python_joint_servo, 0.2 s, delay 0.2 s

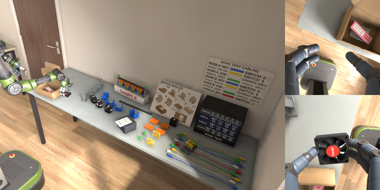R joints 11 5 87 16 -55 154, 555 -286 117, 0 0 -100, -98 -18 0, 55, tips 0 -36 145, 12 36 146, -12 36 146. L joints 5 -11 115 47 -78 96, 481 159 211, 34 -10 -94, 26 -95 19, 51, tips 0 35 145, 12 -33 146, -12 -34 147. Torso joints 797. Base. Camera -553 -1536 1143, 77 35 -54, 46 -89 7
right.servo_j([0.186, 0.081, 1.521, 0.279, -0.957, 2.691])
right.gripper.move(0.055)
right.move_thumb(0.000, -0.036, 0.145)
right.move_index(0.012, 0.036, 0.146)
right.move_middle(-0.012, 0.036, 0.146)
left.servo_j([0.088, -0.195, 2.004, 0.826, -1.354, 1.670])
left.gripper.move(0.051)
left.move_thumb(0.000, 0.035, 0.145)
left.move_index(0.012, -0.033, 0.146)
left.move_middle(-0.012, -0.034, 0.147)
torso.move(0.797)
base.move(0.000, 0.000, 0.000)

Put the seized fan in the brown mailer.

right.servo_j([-0.095, 0.087, 1.568, 0.305, -1.019, 2.664])
right.gripper.move(0.040)
right.move_thumb(0.000, -0.022, 0.142)
right.move_index(0.012, 0.024, 0.144)
right.move_middle(-0.012, 0.025, 0.144)
left.servo_j([0.089, -0.195, 2.003, 0.827, -1.354, 1.669])
left.gripper.move(0.052)
left.move_index(0.012, -0.034, 0.146)
left.move_middle(-0.012, -0.033, 0.146)
